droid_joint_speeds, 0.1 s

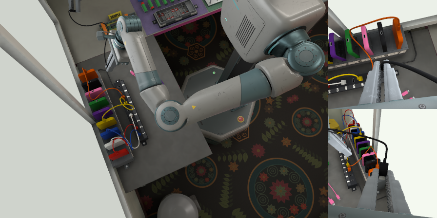R joints 89 75 -86 97 130 -51 -51, 646 -372 379, 41 71 -57, 86 -51 -1, 16. L joints 77 -1 -80 97 49 -100 84, 616 -146 250, 46 -4 -89, -9 -100 0, 7. Torso joints 802. Base. Camera 609 388 1226, -12 -27 -96, -91 42 0

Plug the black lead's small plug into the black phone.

[-0.04, -0.06, 0.02, -0.19, 0.07, -0.07, -0.14, 1.00, 0.04, -0.08, 0.02, -0.30, -0.02, 0.09, -0.13, 1.00, 0.000, 0.000, 0.000, 0.00]
